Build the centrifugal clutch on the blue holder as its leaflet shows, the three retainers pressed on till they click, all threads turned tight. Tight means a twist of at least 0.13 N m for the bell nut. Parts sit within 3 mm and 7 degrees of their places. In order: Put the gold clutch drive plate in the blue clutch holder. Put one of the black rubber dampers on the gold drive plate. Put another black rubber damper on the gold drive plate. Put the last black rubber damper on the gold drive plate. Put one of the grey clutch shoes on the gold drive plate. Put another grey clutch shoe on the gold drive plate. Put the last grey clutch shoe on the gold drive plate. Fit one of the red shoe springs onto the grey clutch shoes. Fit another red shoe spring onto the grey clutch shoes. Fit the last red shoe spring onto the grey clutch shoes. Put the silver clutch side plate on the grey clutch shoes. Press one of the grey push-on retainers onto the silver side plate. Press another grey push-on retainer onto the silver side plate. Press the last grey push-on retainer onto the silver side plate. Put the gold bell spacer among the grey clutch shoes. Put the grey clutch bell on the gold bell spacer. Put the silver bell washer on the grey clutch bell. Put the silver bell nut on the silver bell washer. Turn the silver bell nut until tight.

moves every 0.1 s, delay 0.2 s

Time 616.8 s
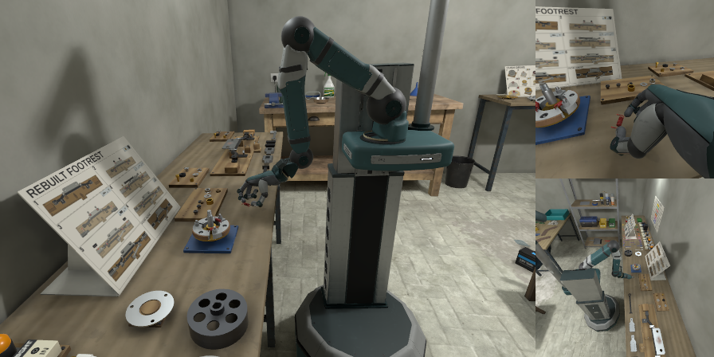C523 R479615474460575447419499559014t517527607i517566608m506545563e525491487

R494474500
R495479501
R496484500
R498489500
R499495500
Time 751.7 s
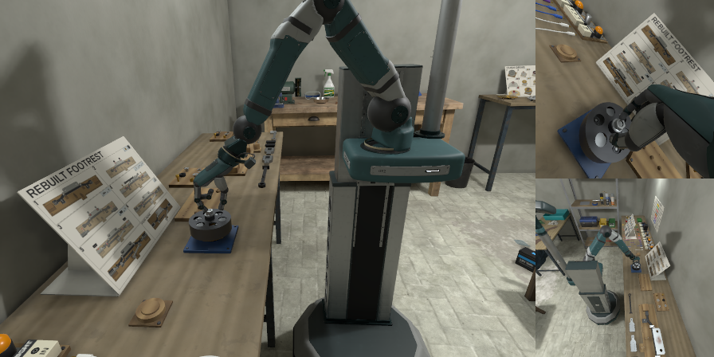C523 R457601440498600500402498480016t515521624i518560623m507544574e535477460

Ri499502501
Ri498506502
Ri498509503
Ri498511503
Rt500504500i498507502
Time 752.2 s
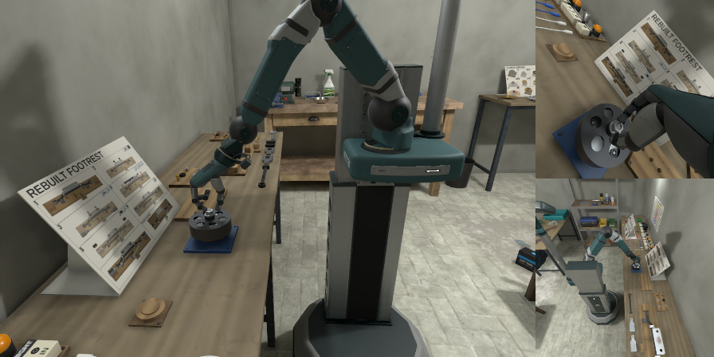C523 R456601440499600500402499480015t515521624i517558622m507544574e534478460

R501500499t500507500i499504501
Ri499503501
Rt500506500
Rt500505500
hold
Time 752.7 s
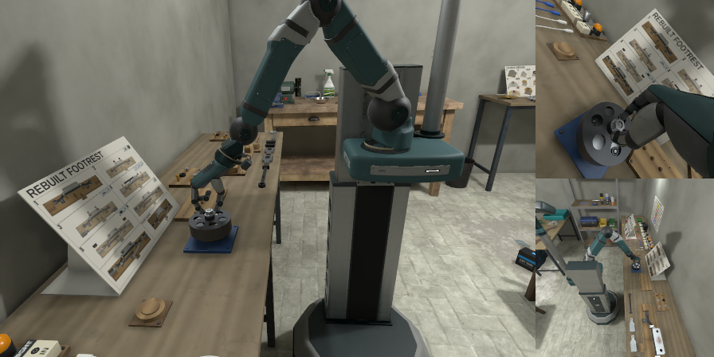C523 R456602440500600500402500480014t515527624i515568625m507544574e534478460

Rt500504500
Rt500504500
Rt500501500i500497500
Rt501504499i501493499m500500499
Rt501508497i501489497m500500497
Rt502512496i502488496
